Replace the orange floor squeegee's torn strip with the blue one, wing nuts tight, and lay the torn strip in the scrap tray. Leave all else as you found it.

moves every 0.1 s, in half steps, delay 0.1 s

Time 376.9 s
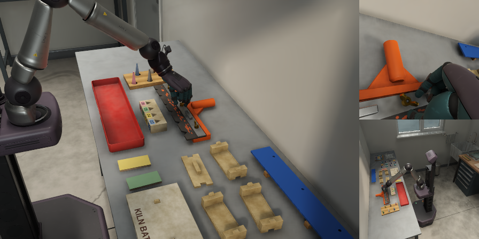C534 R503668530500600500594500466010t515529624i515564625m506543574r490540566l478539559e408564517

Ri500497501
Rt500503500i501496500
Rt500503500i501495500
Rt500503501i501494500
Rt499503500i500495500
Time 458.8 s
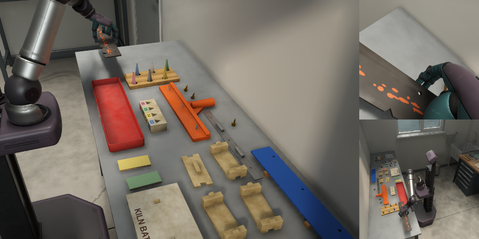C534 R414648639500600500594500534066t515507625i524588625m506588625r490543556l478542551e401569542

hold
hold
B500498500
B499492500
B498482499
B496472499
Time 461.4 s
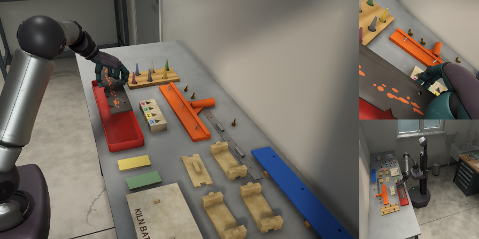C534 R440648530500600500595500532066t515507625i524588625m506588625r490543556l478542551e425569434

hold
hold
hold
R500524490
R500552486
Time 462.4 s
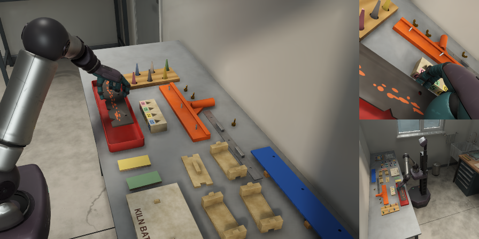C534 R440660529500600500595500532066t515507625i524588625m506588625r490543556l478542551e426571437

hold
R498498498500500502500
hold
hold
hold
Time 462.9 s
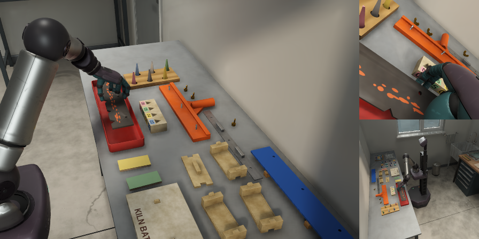C534 R440661529500600500595500532066t515507625i524588625m506588625r490543556l478542551e426571437

R500512498498500498500
R500528500496500498500
R500542500494498496500
R498548502494498498500e511526532
R498546500494498498500e511524528
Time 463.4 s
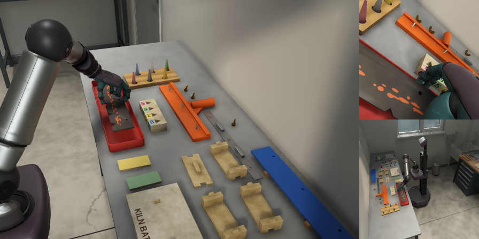C534 R440666529501600498594500533066t515507625i524588625m506588625r490543556l478542551e427573439

R498540498e509522526
R498530498498500498500e506516520
R498524498t501512499i500493500m500494499
R498514498t500504500i500498500m500498500
Rt500499500i500501500m500501500
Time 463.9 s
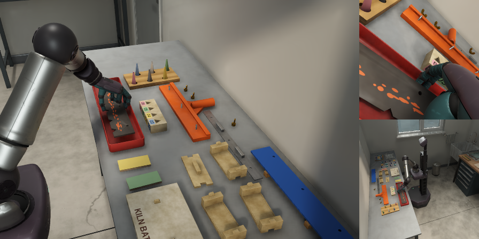C534 R440673529502600495594499533067t515506624i524588625m506588625r490543556l478542551e428577444

Rt500497500i500504500m500504500
hold
Ri500502500
Rm500503500
Rm500504500
Rt500497500
Rm500505500
hold
Rt500496500m500506500
hold
Rm500506500
Rm500507499
R500494498t500496499
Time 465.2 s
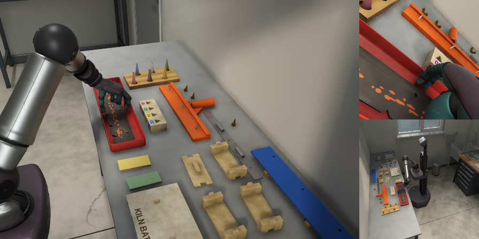C534 R440674529502600495594500533071t515504625i524591625m506590626r490543556l478542551e428577444

R500472498t500495499
R500442498t500489499i500505500m499512499r500499502l500499501
R500406496t500487499m500513499r500499504l500499504
R504386490t500489499m500503500l500499503
R533396471t500497500m501496501r500499506l501499505
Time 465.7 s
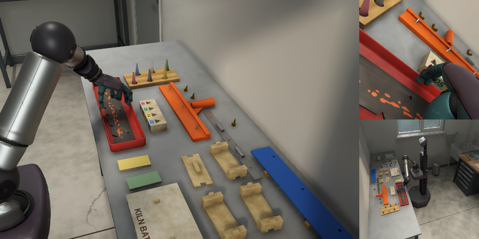C534 R440665529502600496594500533089t515494624i524596626m506602625r490542558l478541553e427573440

R565420449t500503500e506464426
R593454428t500505501r500500503l500500503
R608476416502500500500t500504500r500500502l500500502
R614490412r500500502
R616496410
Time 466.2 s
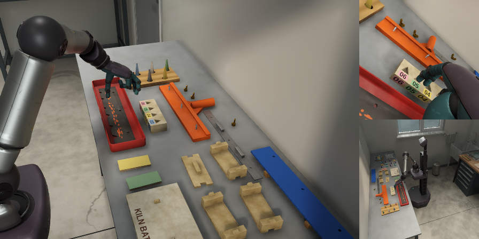C534 R455653519502600496594500533085t515497624i524596625m506597626r490541564l478540558e428566425

R618498410l501500501
R620498408r500499501e513488436
R620498408
R620498408502500500500l500499501
R618498410
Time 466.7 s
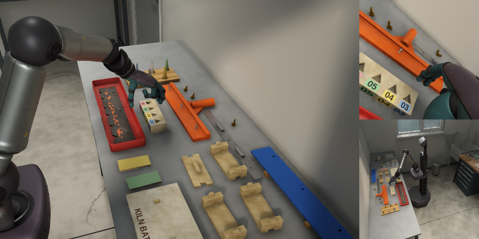C534 R478653502502600496594500533084t515497624i524596625m506597626r490540566l479540559e430564413

R618498410
R618498410
R620498408e531510453
R618498408502500500500e537516453
R618498408e543520451
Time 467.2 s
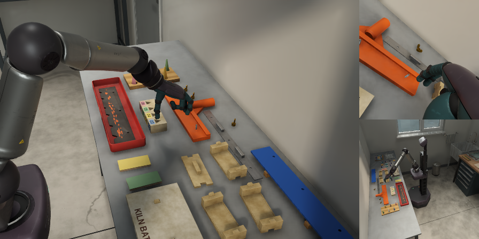C534 R501653485501600497594500533084t515497624i524596625m506597626r490540566l478539560e434564403

R618498408
R618498408
R618498410
R620498408502502500500
R620498410
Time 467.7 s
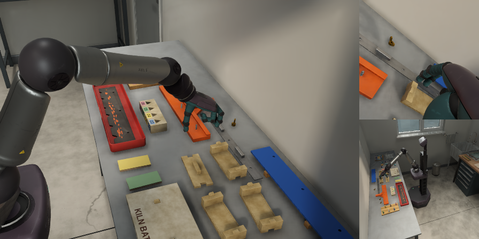C534 R521653469501600498594500534084t515497624i524596625m506597626r490540566l478539560e441568396

R618498408e559550451
R618498410
R618498410
R618498410
R618498410
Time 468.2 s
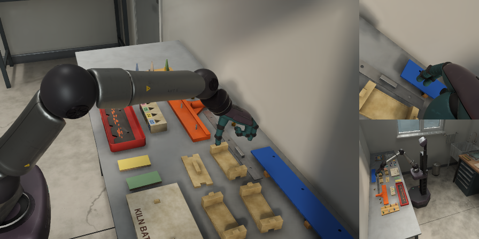C534 R547652451500600499594500533084t515497624i524596625m506597626r490540566l478539560e454580386

R618498410502500500500
R618500410
R618500408
R614504412
R600524422
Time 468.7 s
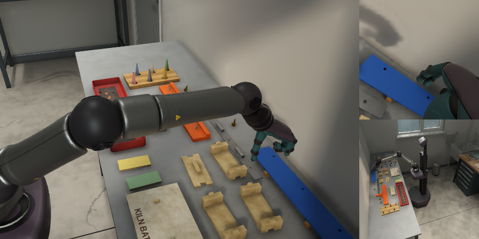C534 R570652433500600500594500533084t515497624i524596625m506597626r490540566l478539560e467596383

R581546436
R553564457e538580507
R529566475
R510550490
hold
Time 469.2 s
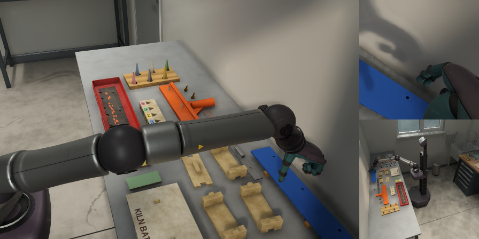C534 R583662423500600500594500533084t515497624i524596625m506597626r490540566l478539560e474610385

hold
hold
R498500500502500500500
hold
hold
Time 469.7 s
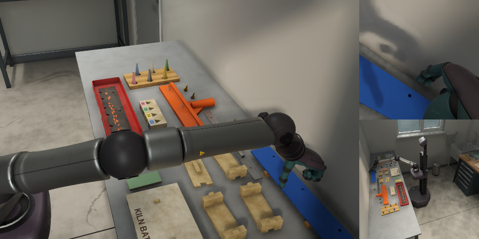C534 R584664423500600500594500533084t515497624i524596625m506597626r490540566l478539560e474610384

R502514502
R504530502
R506544504
R506546504
R502540504
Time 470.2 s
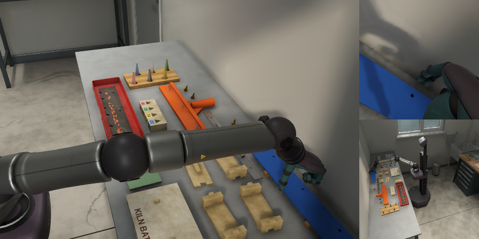C534 R584668424500600501594500533084t515497624i524596625m506597626r490540566l478539560e475613385

R500534502
hold
R498510500
hold
Rt500507500i500494500m500495500
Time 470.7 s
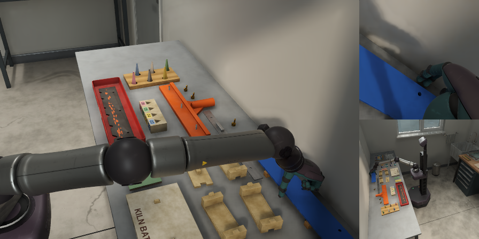C534 R585674424500600501594500533084t515497624i524596625m506597626r490540566l478539560e476615385

Rt500503501i499500500m500500499
Rt500510501i499496501m500496500r500500499l501500499
Rt500505500i500496500m500496500r500501500l501500500
Rt500502499i500492499m500495500
Rt500495499i500498499m500495500r500500501
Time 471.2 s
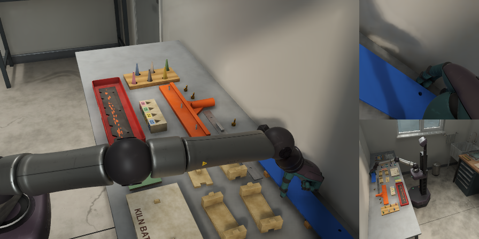C534 R585675424500600500594500533070t515506625i523590626m506592625r490540566l479539559e476615385

Ri500503500m500495500
Rt500507501i500497501m500497500
Rt501521500i500489500m500493499r500500497l500500498
Rt502533497i499483499m500488498
Rt502533495i499484498m500485497r500500497l501500497
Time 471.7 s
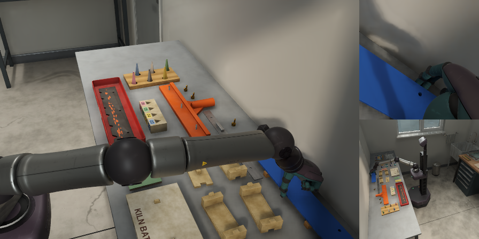C534 R585674424500600500594500533066t515506625i524587626m506587625r490540565l479539559e476615385

Rt501531496i499484499r500500497l501501497
Rt501527497i499486499m499487498r500500497
Rt501523498i499488500m499490499r500500497l500500498
Rt501520498i499489500m500491499r500500497l500500498
Rt501518499i499490500m500491499l500500498
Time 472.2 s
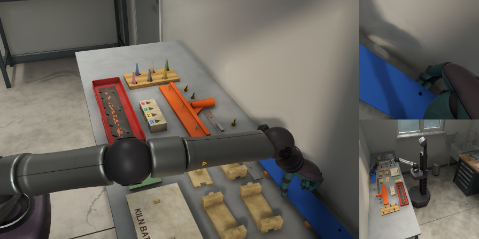C534 R585675424500600500594500533065t515507625i524587625m506587625r490540560l479539555e476615385

Rt501517499r500501497l500501498
Ri500491500m500492499l500501498
Rt500516499
Rr500501499l500501499
Ri499491500l500501499
R496496502
Rr499501499
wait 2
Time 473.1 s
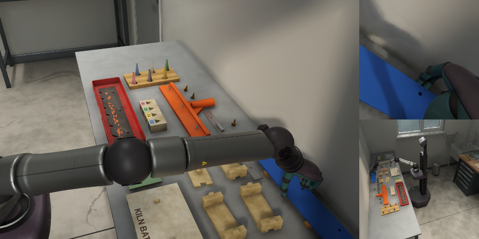C534 R585674424500600500594500533066t515506625i524587625m507587625r490542557l478541551e476615385

R498492500
R498484500t501516499r500501499
R498472500
R498462500
R498446498m499493499
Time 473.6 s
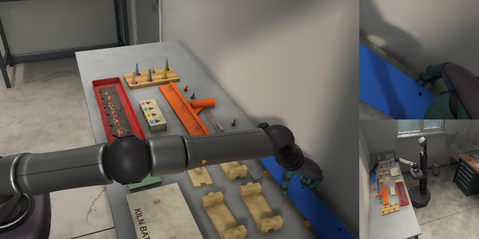C534 R585672424500600500594500533066t515506624i524587625m507587625r490543556l478542551e475614385

R496428500
R488406504500498500500
R478390510
R448398523
R417420536t501515499i500492500m500493499e449406465
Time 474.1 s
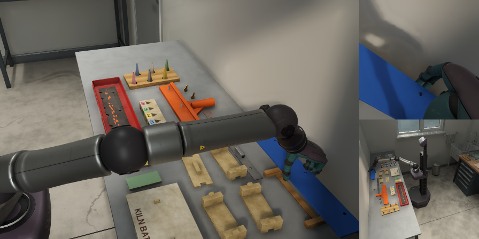C534 R583655426500600501594500534066t515506624i523587625m506587625r490543556l478542551e473606387

R389450550e435394455
R375472555
R369488559
R367494559t501514500
R367496559t501513500i499493500m500494500
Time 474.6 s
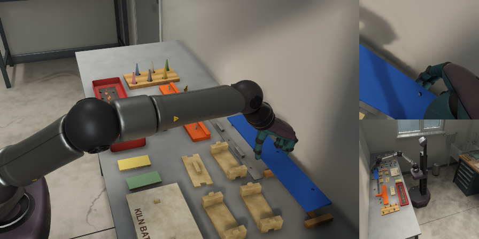C534 R560649436501600500594499534066t515506624i524587625m506587625r490543556l478542551e459586380

R365496559
R367494559
R367494561e424434518
R367494561500498502500t501515500i500492500m500493499
R369494559
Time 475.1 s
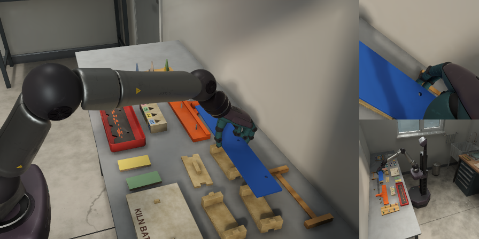C534 R537648447500600500594499534066t515506624i523587625m506587626r490543556l478542551e446573382

R379494556
R393494548t501516499
R427496531500500500500t500518499i499491500m500492499
hold
R484498504
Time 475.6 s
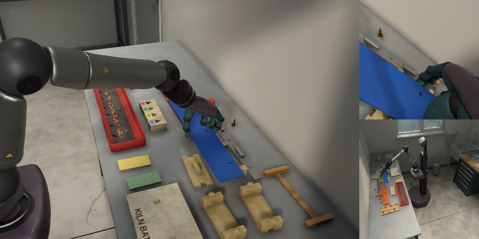C534 R517647457500600500594500534066t515506625i523587625m506587626r490543556l478542551e431563388

Rt501517499
hold
hold
B500501500
B501506500
